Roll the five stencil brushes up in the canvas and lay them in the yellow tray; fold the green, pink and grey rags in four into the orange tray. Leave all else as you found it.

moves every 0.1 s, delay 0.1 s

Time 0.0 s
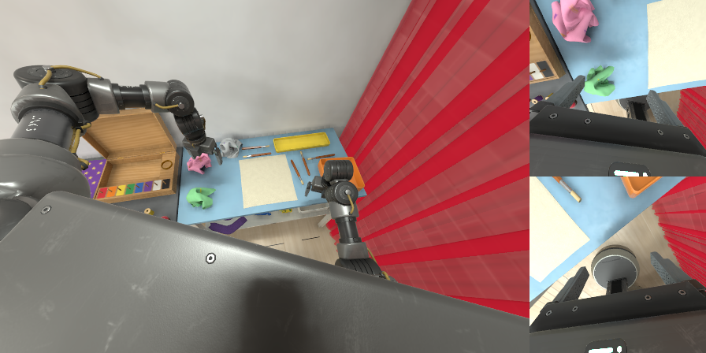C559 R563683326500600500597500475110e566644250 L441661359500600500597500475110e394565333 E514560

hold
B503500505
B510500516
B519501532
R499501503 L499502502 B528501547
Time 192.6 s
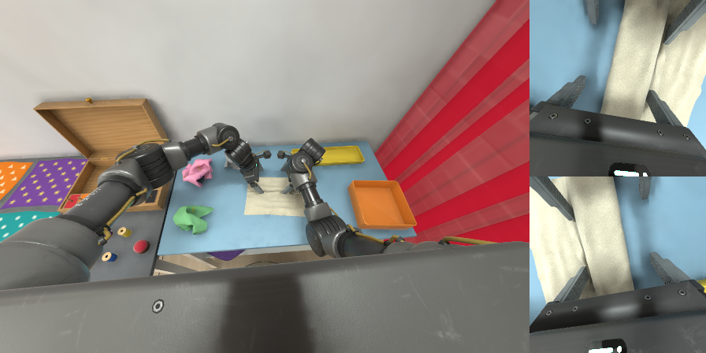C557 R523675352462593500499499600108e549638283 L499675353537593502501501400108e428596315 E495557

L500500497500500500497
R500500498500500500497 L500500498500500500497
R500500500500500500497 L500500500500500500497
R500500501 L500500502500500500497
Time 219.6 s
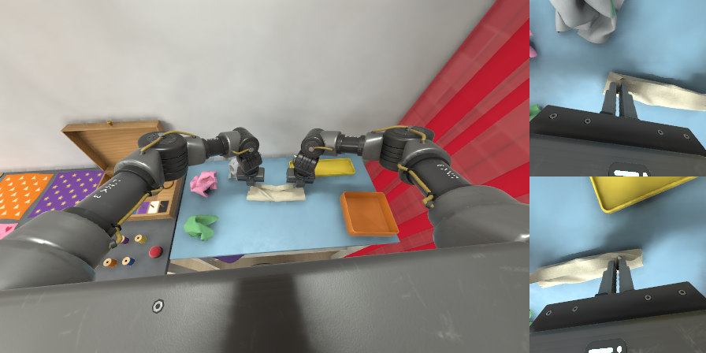C557 R539686352499599511600502496006e592591325 L488685354499599511600501496007e441590318 E495557

R499521517 L499522517502500500500
R499521515502500500500 L500522516
R500520511 L500521512
R499516508 L500518509501500500500
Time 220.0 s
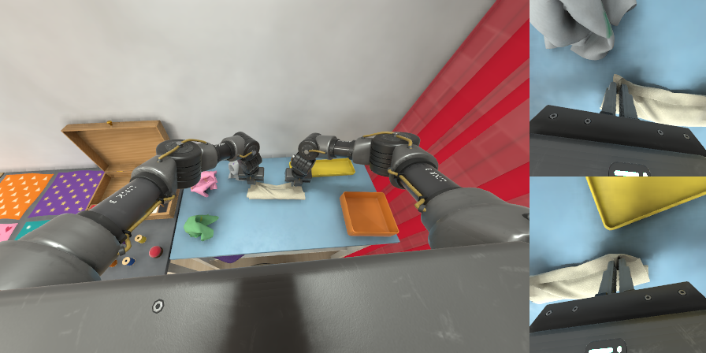C557 R539695359499599513600502496006e587595325 L488695361499599513600501496007e450594315 E495557

R500510505 L500511505
R500505502 L499505503
R499502501
L500501500
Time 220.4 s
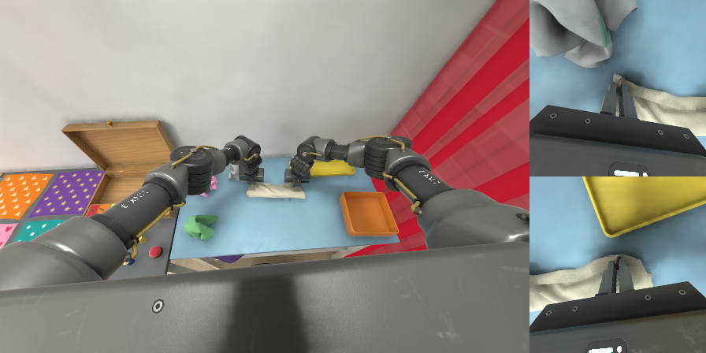C557 R538699361499599514600502496006e584598324 L487699363499599513600501496007e457597313 E495557

R500500500
hold
hold
hold
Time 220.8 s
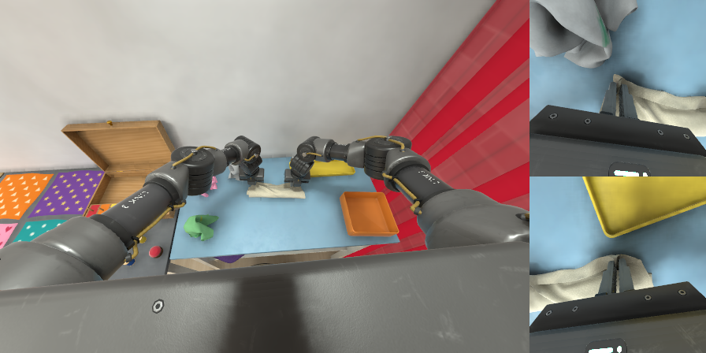C557 R538699361499599514600502496006e584598324 L488699363499599513600501496007e457597312 E495557

hold
hold
hold
hold
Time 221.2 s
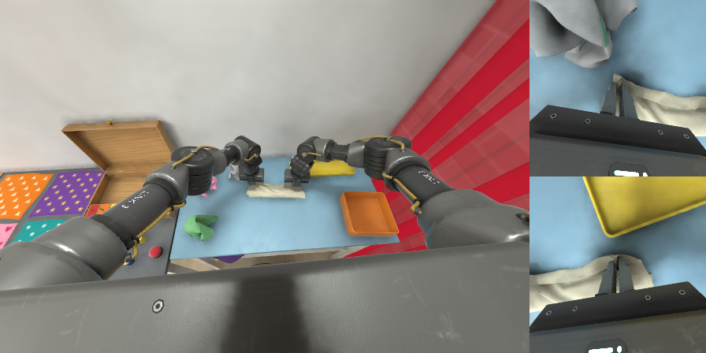C557 R538699361499599514600502496006e584598324 L488699363499599513600501496007e457597312 E495557

hold
R500495500 L499495500
R500491501 L499491501
R500487501499500500500 L499487501499500500500
R500487500498500500500 L501487500
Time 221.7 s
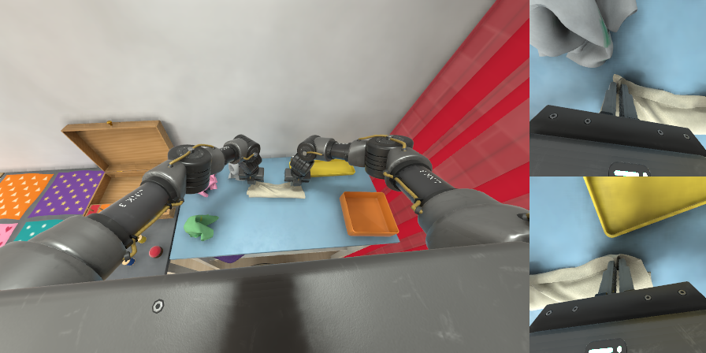C557 R538697361499599514600502496006e585597324 L487697363499599513600502496007e455596313 E495557

R500489500 L500489501499500500500
R500492501499500500513 L499492501499500500513
R501495501
hold
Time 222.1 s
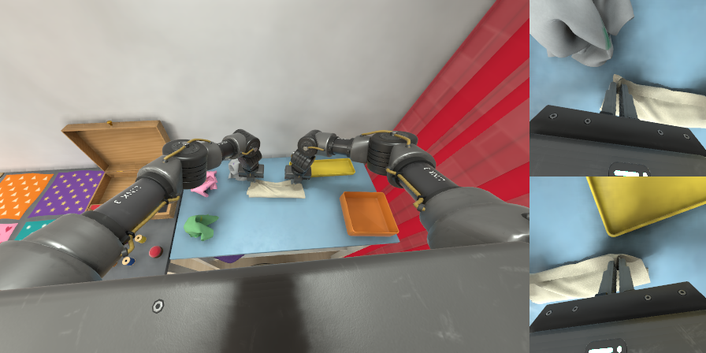C557 R538692361498599512600502496006e586595325 L487692364499599512600501496007e453594315 E495557

hold
R500500500500500500510 L500500500500500500510
R500500500501500500500 L500500501501500500500
R499500502503500500500 L500499502502500500500
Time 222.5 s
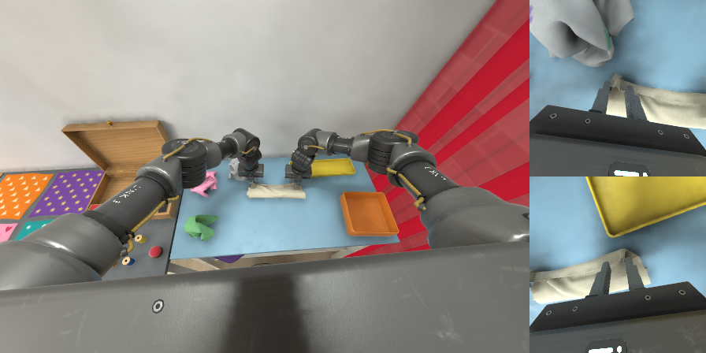C557 R539692362498599512600502496029e586594325 L487692364499599512600501496030e453593315 E495557

R499500505505500500500 L500499505504500500500
R499499508506500501500 L500499509507500501500
R499497510508501501500 L500497510508500501500
R499493510509500501500 L499493510509500501500
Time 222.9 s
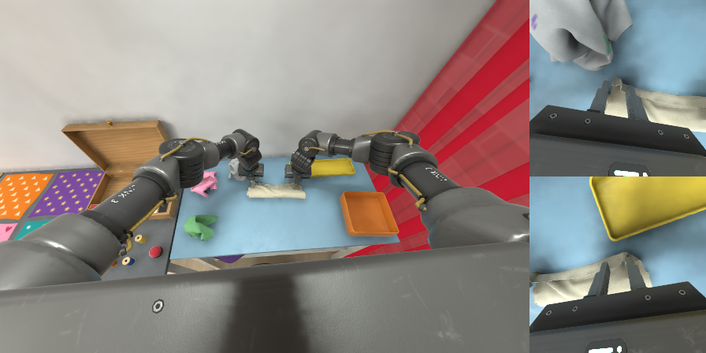C557 R538692364498598518600503496029e588595325 L487692366499598518600502496030e451594315 E495557

R499486506508500501500 L499485507508500500500
R500479502506500500500e511488503 L500479501506500500500
R500476497 L500477497e484485507
R500478494 L500478494
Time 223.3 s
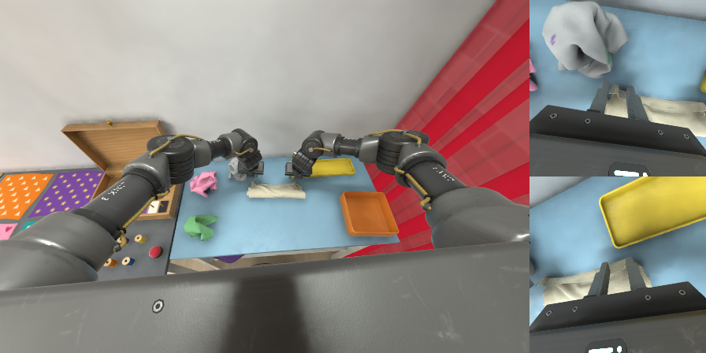C557 R538686366497596528600504496029e592592325 L487686368498596528600504496030e444591317 E495557

R501486496 L500486495
R500495498
L500500500
hold
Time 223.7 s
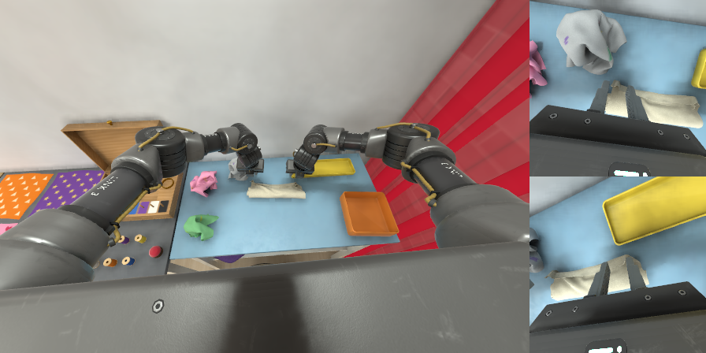C557 R538680365497596529600504496029e594589326 L487680367498596529600504496030e441587319 E495557

R500500500
hold
hold
hold
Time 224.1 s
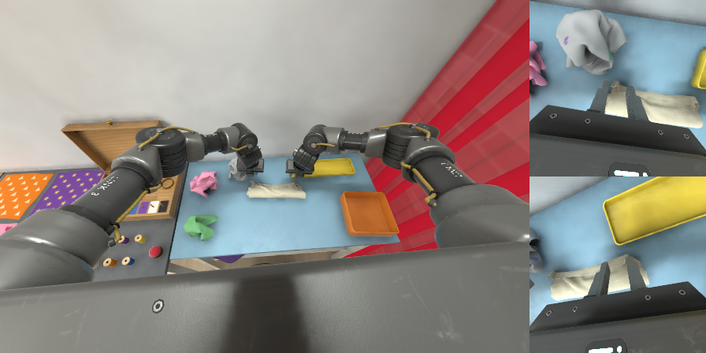C557 R538680365497596529600504496029e594589326 L487680367498596529600504496030e441587319 E495557

hold
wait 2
R500500499500499500500 L499499499
R500500498499497500505 L498499498
R499500496499492498500 L494497495499500500500
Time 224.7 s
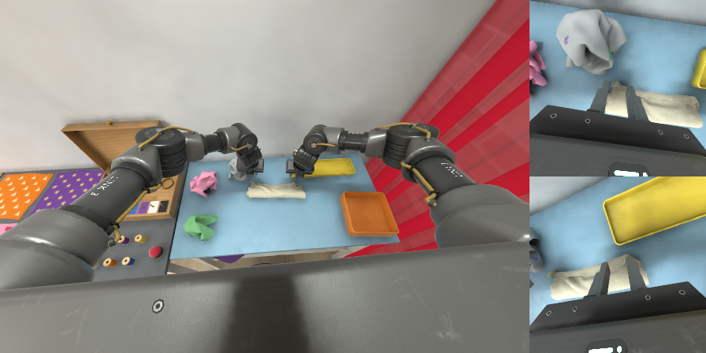C557 R538680365497596529600504497029e594589326 L487680367498596529600504496030e441587319 E495557

R498500495498488497510 L491496490498500500503
R498501493497485496500 L486494487497500500500
R498501492497483496505 L483493484497500500505
R498501491498482496500 L482491483497500499500
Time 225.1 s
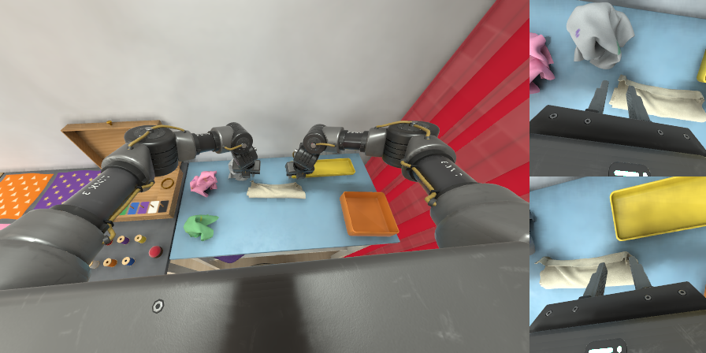C557 R538681362497597525599499515044e593588326 L482678362498597526600503496035e436586319 E495557

R499500491497483496504 L483491483497500499500
R499500492497483496500 L482492483496500500500
R499501492497483496505 L482492483496500500504
R499501492497482496500e495493504 L481492482496500500500e478493499
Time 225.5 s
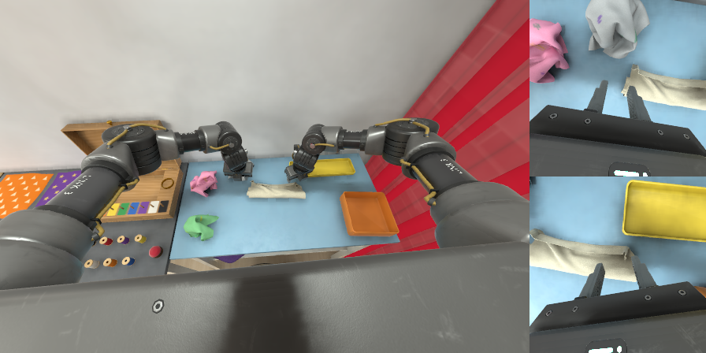C557 R537681359496598520591495540053e592586327 L475674355498598521600503496039e425585319 E495557

R499501492497482496505e495492504 L481493482497500500500e478492498
R499501492497483496500 L480494482497500500500
R499501491497483496503 L480494483497500500504
R499503492497483497500 L480496484497500500500
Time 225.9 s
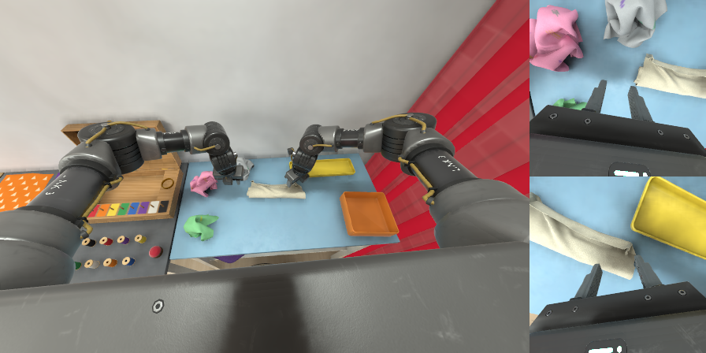C557 R537682355498599515578492563061e590584329 L467672347499598517600502496043e415583318 E495557

R499505493497482498503 L480497484497500500500
R500507493497482498500 L479497483
R500508493497482498500 L479497483498500500503e478493494
R500509493497482499500 L479497483498500500500e478491494
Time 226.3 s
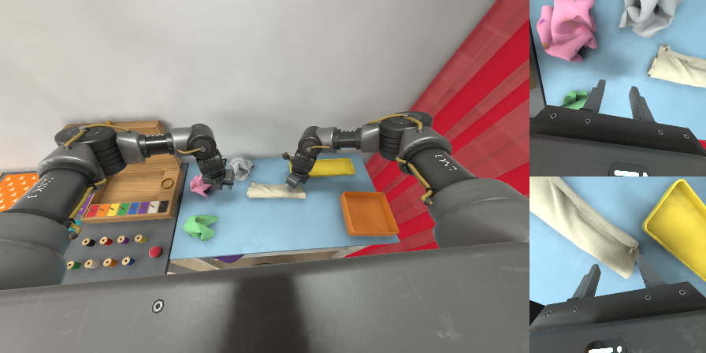C557 R537684352498599510558493581064e589584329 L458670340499599514600502496046e406582315 E495557

R500508493497482499505 L479497484498500500500
R499508493497482499500 L479498484498500500500
R499508493497483498503 L480497484498500500503
R500509493497483498500 L480497484498500500500e481491493
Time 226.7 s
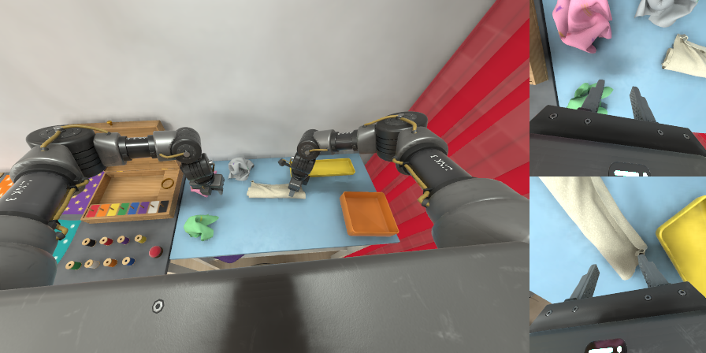C557 R536688349497600505535496594072e587584329 L449669334499599512600502496049e397579312 E495557

R500508494497483499500e492499502 L480498485498500500500e482486494
R501508494498484499500e493498502 L483498487498500500500e484489494
R500506495498485499500 L487498489498500500500e486495493
R500504496498490499500 L491498492e491498495
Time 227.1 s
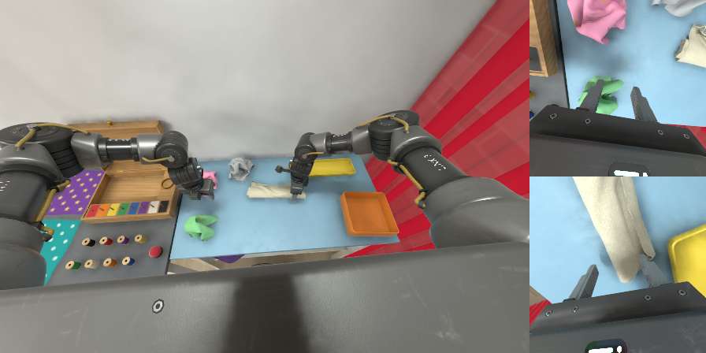C557 R537691347499600501511499599072e584584330 L442668328499600509600501496049e389575309 E495557

R499502499499495500503 L495499496e496498498
R500501500500498500500
hold
hold
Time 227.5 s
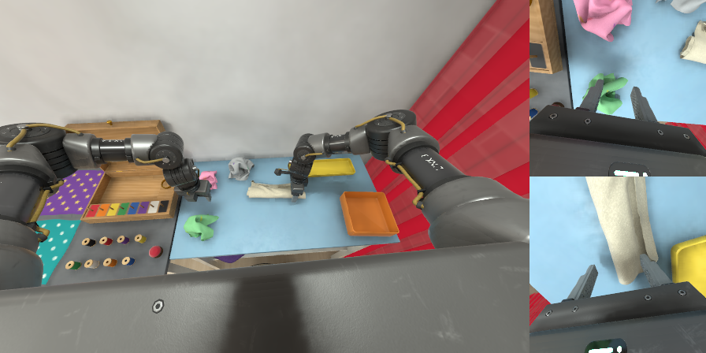C557 R536692346499600500503500600075e582584330 L440667326499600509600501496049e387575307 E495557

hold
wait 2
R500501499500500500503
R501501498500500500511
R501502498
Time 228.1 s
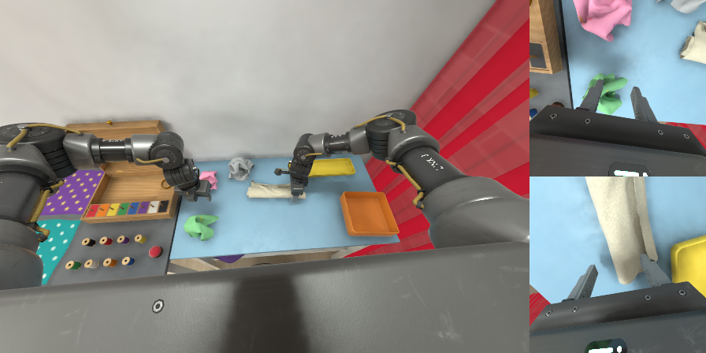C557 R536692346499600500504500600077e582584330 L440667326499600509600501496049e387575308 E495557

R501503497500500500509
R501503497
R502503497500500500504
R502506497
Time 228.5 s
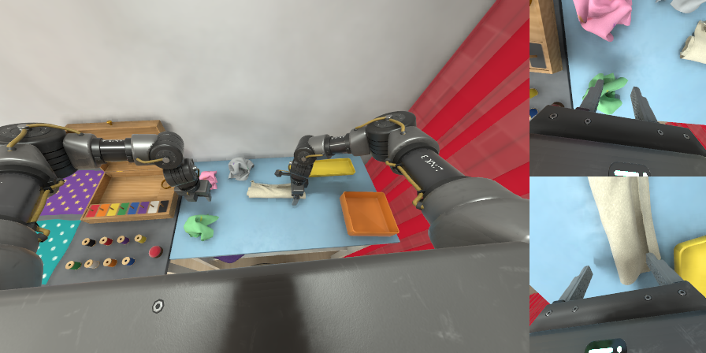C557 R537693345499600500503500600095e583585330 L440667326499600509600501496049e387575308 E495557

R501509498
R501512500
R500514502
R499512505
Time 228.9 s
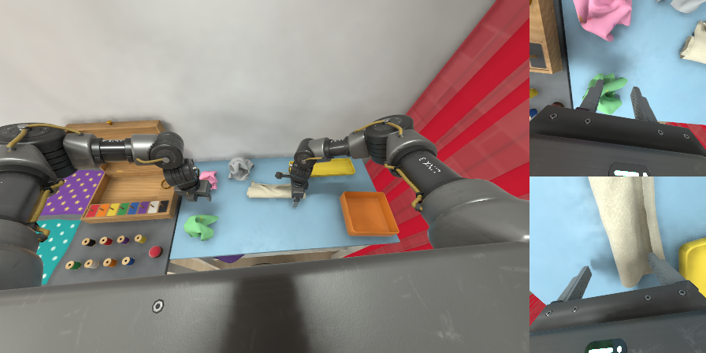C557 R537697345500600500504500600099e582588329 L440667326499600509600501496049e387575308 E495557

R497509509
R495506512
R491504511
R488502507
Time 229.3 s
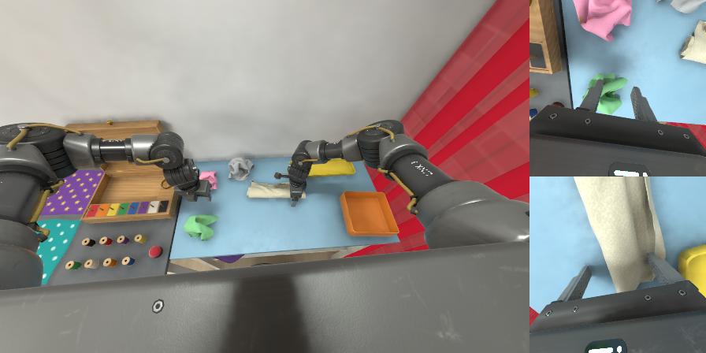C557 R536701348499600499504501600099e578591328 L440667326499600509600501496049e387575308 E495557

R486500504
R485500501
R485500499
R484500498
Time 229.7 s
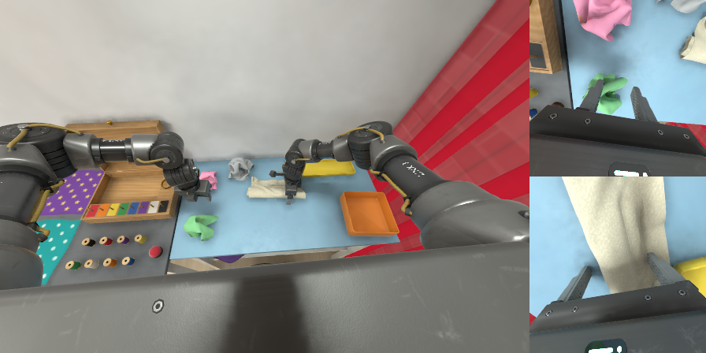C557 R531701350499600500504500600099e572592329 L440667326499600509600501496049e387575308 E495557

R484500498
R483500498
R484499498
R484499499
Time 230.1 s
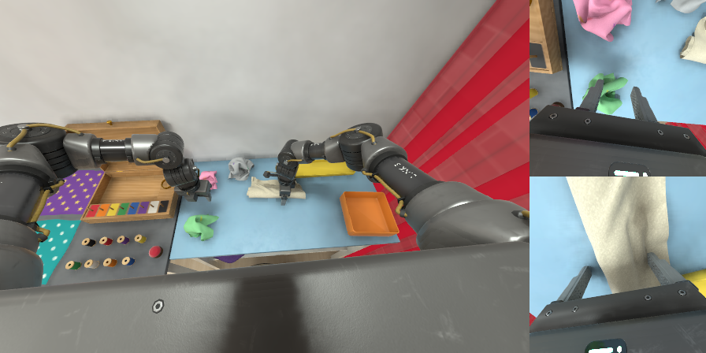C557 R524701349499600500503500600099e567593328 L440667326499600509600501496049e387575308 E495557

R484500500
R483500500
R484500500
R484499500e483498499
